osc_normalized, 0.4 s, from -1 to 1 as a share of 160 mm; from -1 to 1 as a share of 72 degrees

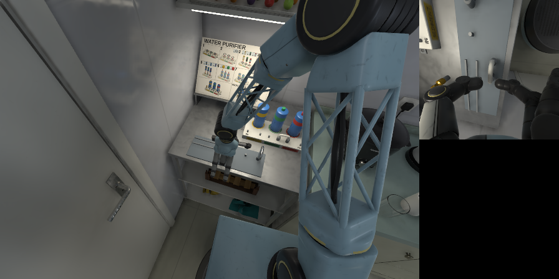R 509 268 882, 19 -3 -98, -98 6 -19, 22, tips 0 -24 158, 30 125 157, 0 21 160, -30 123 158. Base. Camera 11 222 1674, 57 15 -81, 25 -97 0

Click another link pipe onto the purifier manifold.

[0.000, 0.001, -0.059, 0.008, -0.005, -0.008, 0.71, 0.000, 0.000, 0.000, 0.000, 0.000, 0.000, 0.000, 0.000, 0.000, 0.000, 0.000, 0.000, 0.000, 0.000, 0.000]
